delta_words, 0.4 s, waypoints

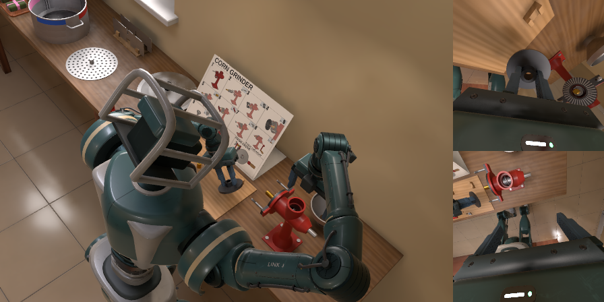R 307 946 649, 0 100 0, 66 0 -75, 110. L 135 1263 918, 39 81 -44, 84 -51 -18, 30. Base. Camera 2154, 8 76 64, 100 -10 0

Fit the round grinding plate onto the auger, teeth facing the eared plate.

R right 0 L right 45 up 31 near 15 tipnear 19 tipright 18 close 30 B500500500
